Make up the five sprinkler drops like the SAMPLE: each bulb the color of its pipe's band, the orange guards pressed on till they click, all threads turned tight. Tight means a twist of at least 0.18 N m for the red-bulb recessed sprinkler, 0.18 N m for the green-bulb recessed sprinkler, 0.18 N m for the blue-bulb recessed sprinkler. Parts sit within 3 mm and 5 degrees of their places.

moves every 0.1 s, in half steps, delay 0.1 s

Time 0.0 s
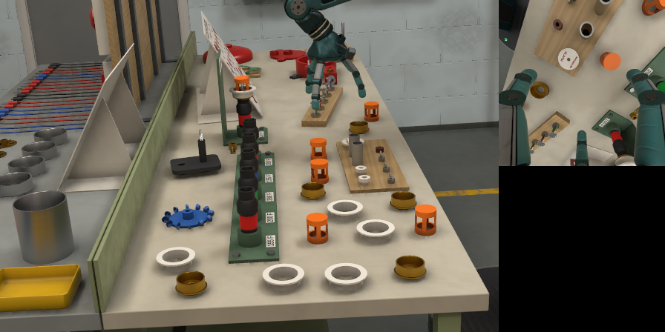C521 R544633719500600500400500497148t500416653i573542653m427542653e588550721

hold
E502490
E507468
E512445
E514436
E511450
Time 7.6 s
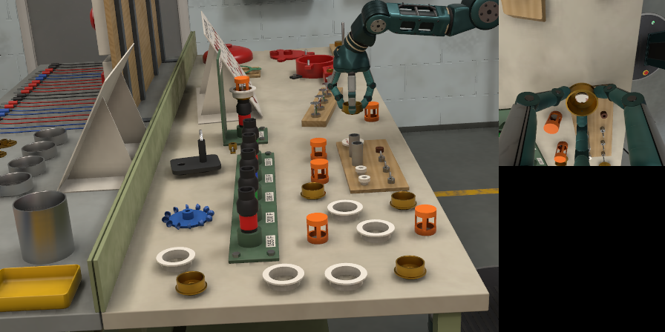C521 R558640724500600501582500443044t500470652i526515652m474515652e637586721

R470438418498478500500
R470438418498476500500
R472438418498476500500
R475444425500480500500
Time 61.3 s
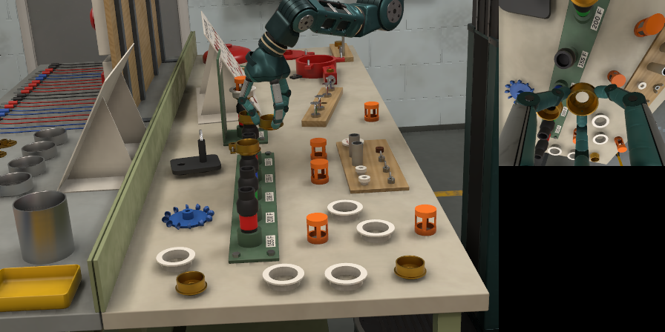C521 R502624658500600500599500484044t500471652i527516652m474515652e571577696

R454462532500488500500
R470476521
R481486513500496502500
R493492507
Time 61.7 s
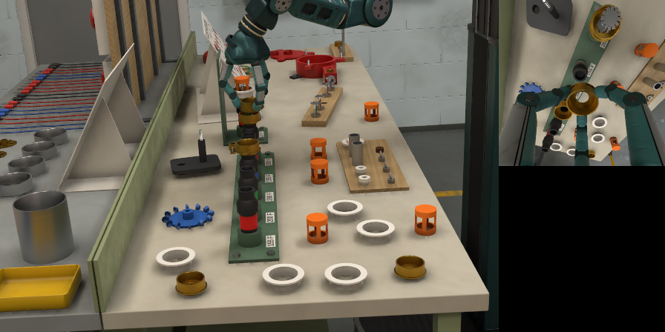C521 R495618663500600500599500490044t500471652i527516652m474515652e566575697

R495494503
hold
hold
hold
hold
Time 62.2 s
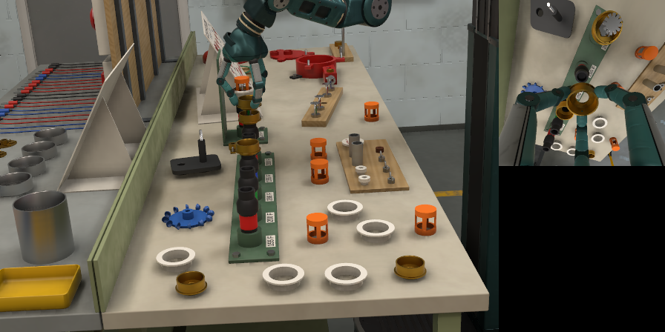C521 R494617664500600500600500490044t500471652i527516652m474515652e566575697

hold
R497520508
R494542513
R493560515
R494564511
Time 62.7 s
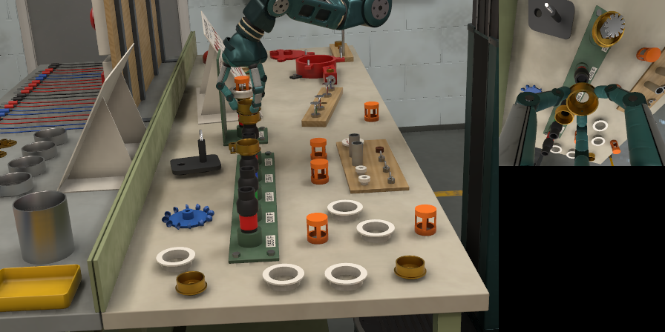C521 R494623665500600500600500490044t500471652i527516652m474515652e567576699

R497554506
R500540502500500500500
R500528500
R500520500
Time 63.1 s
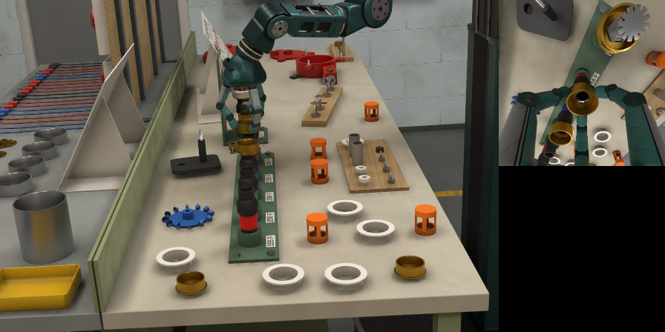C521 R493634667500600500600500490044t500471652i527515652m474515652e567576699

R502510500
hold
hold
Rt500511496i485491494m515492494
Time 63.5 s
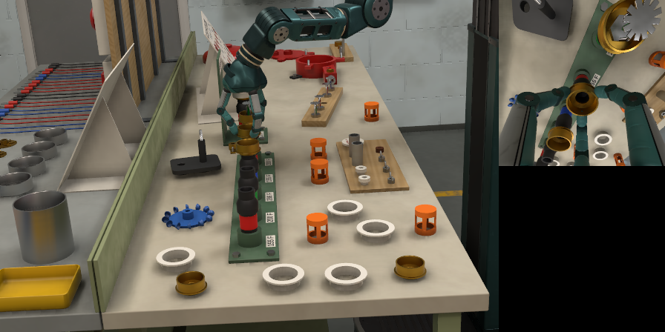C521 R493635666500600500600500490044t500471652i527515652m474515652e567576699

Rt500504499i495497498m505497498
Rt500499500i501500500m499500500
Rt500499500
Rt500498500i501501500m499501500
Rt500498500i502501500m498501500
R500502500t500495500i505503500m495503500
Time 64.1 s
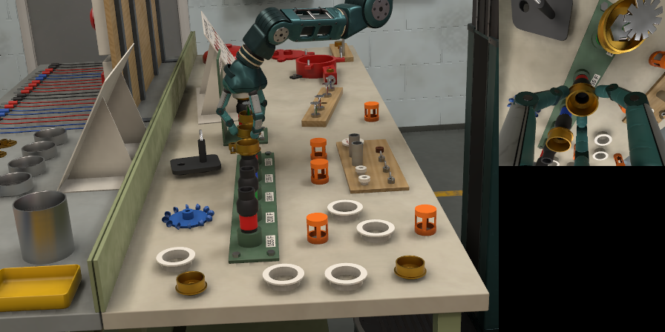C521 R493636666500600500600500490049t500468652i529517652m472516652e567577699

Rt500494500i505503500m495503500
Rt500494500i503502500
Rt500497500
R500498500t500499500
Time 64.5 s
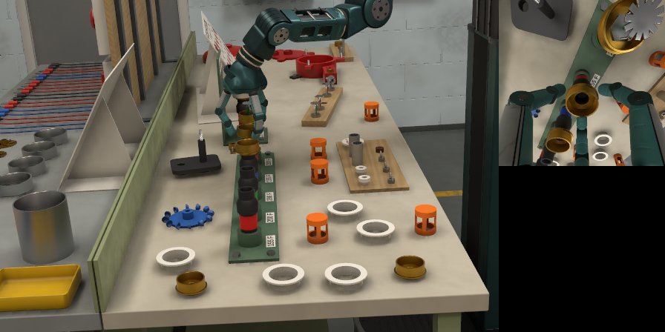C521 R493636667500600500600500490060t500462652i533519652m467519652e567577699

R500492500t500501500
R500484500
R500476500
R502470502
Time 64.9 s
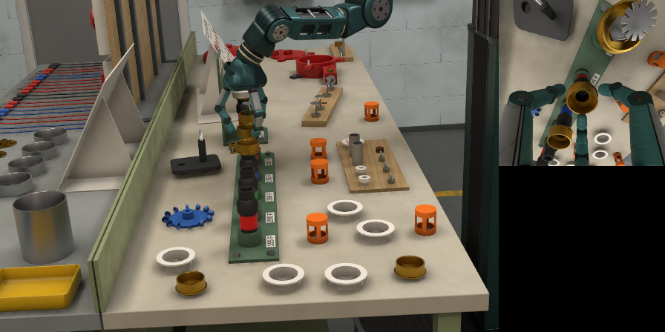C521 R493633666500600500600500490060t500462652i533519652m467519652e567577699

R504458511500502500500
R509450528500506500500
R521450556500512500500
R532458585500520498500
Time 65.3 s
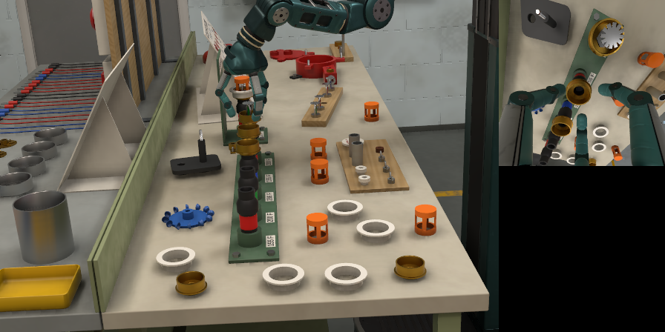C521 R495623672499600500599500486060t500462652i533519652m467519652e569579702

R537468602500524498500
R538480606502524498500
R540492607502524498500
R540498607502526498500
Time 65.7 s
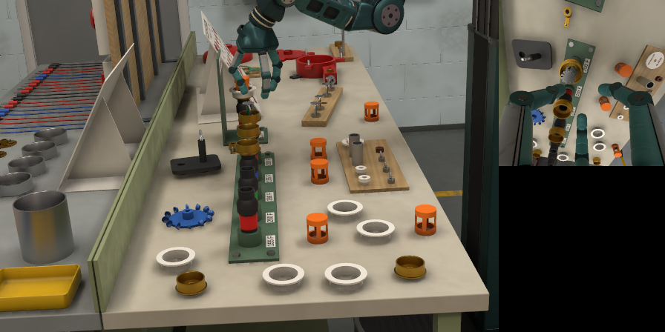C521 R503618694500600500595500469060t500462652i533519652m467519652e578584712

R540500609502526500500
R540502609500526500500
R540506609500524498500
R540510609502524498500
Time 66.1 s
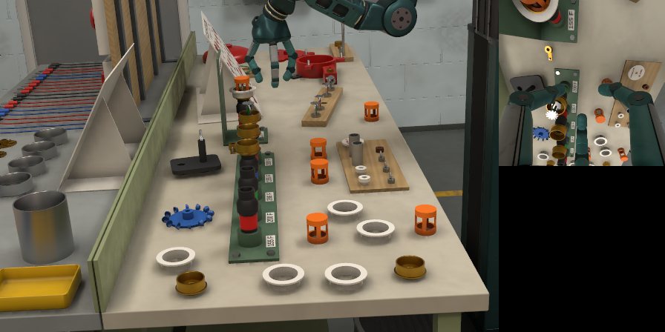C521 R512619717500600499587500451060t500462652i533519652m467519652e587587719

R540510607502526498500
R540512607502526500500
R540512607502524500500
R540514607502524500500
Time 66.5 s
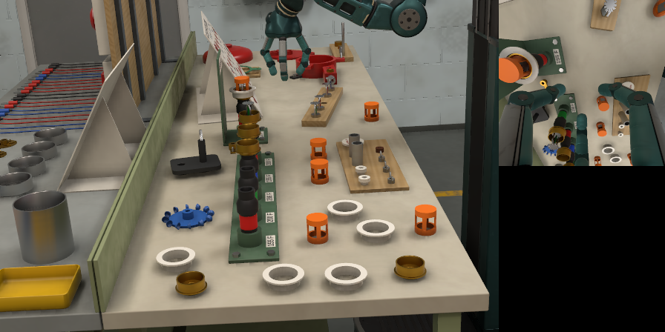C521 R521621740500600499577500436060t500462652i533519652m467519652e595588723

R538516606502526500500
R538518606502526498500
R538518606502524498500
R539520604502524500500
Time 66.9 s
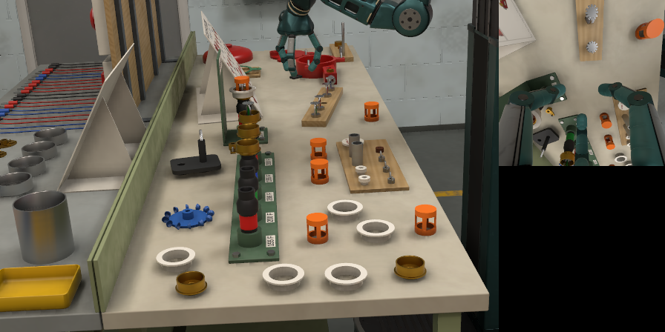C521 R529625763500600499564499423060t500462652i533519652m467519652e598588725

R538522606502524500500
R538522606502524500500
R538522606502524500500
R538524606502526498500
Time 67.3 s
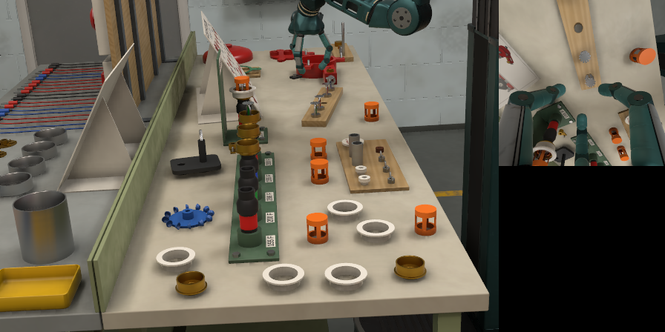C521 R537629782500600499551499414060t500462652i533519652m467519652e596588727

R536526606502524498500
R536528606502524500500
R537530604502524500500
R537532602502524498500
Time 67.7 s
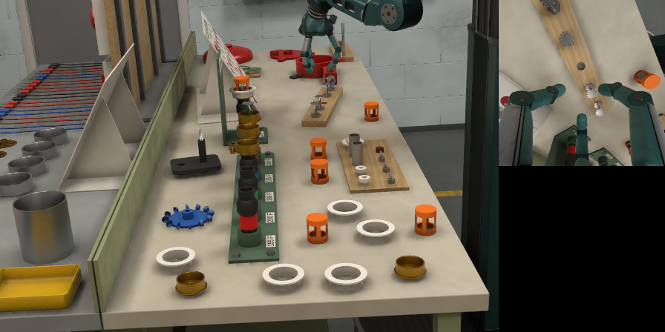C521 R546635807500600499533499406060t500462652i533519652m467519652e591586738

R533534591502522498500
R525532576502518500500
R517526552502512500500
R509518530
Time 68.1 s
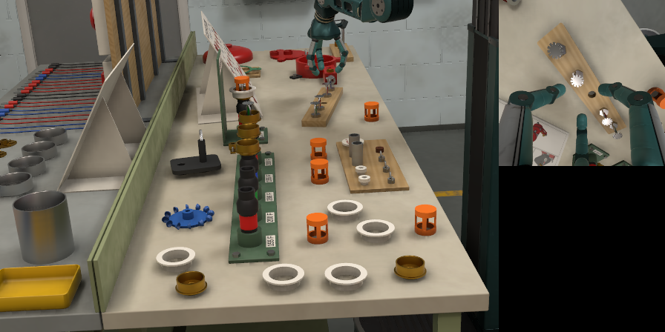C521 R552642823500600499520499402060t500462652i533519652m467519652e588582749

R504512513502502500500
R501508506502502500500
hold
R498502500
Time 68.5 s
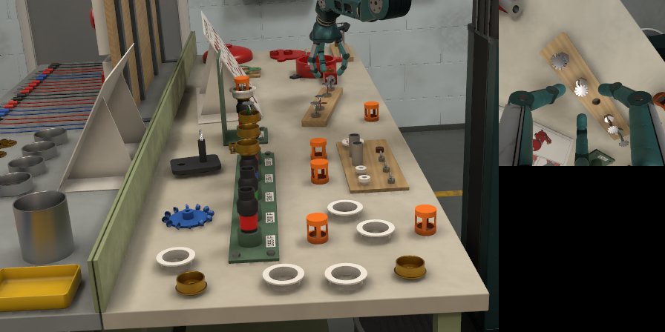C521 R553644825500600500518500402060t500462652i533519652m467519652e588582750

hold
hold
hold
R498518498t500505500i496498500m504498500
R498536498t500511500i491495500m509495500
